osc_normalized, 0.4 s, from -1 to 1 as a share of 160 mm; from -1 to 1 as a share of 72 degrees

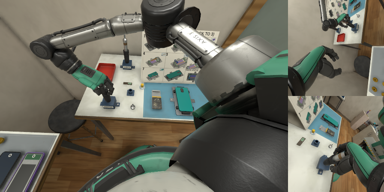R 431 -49 933, 1 -1 -100, -69 -72 0, 42, tips 14 18 124, 24 75 125, 6 76 125, -10 41 66, -22 39 59. L 458 311 1115, 41 10 -91, -24 97 -1, 32, tips 15 -23 124, 24 -70 125, 6 -71 125, -10 -40 66, -21 -39 59. Base. Head -32 51. Camera 106 -40 1310, 45 -33 -83, -53 -85 5

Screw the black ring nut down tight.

[0.000, 0.001, -0.005, 0.001, 0.001, -0.004, 0.19, 0.006, 0.017, 0.000, 0.000, -0.013, 0.000, 0.000, -0.020, 0.000, 0.000, 0.000, 0.000, 0.000, 0.000, 0.000, 0.000, 0.000, 0.000, 0.000, 0.000, 0.000, 0.32, 0.000, 0.000, 0.000, 0.000, 0.000, 0.000, 0.000, 0.000, 0.000, 0.000, 0.000, 0.000, 0.000, 0.000, 0.000, 0.000, 0.000, 0.000, 0.000, 0.000]
